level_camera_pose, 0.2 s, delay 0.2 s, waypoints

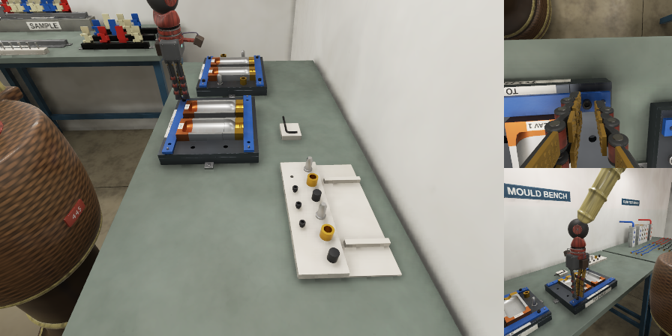R -235 401 831, -1 100 8, -4 -8 100, 17. Camera 481, 0 67 74, 100 1 0
R441600458499600508496492600017

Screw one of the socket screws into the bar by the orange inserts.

R441601458499600509440493580017
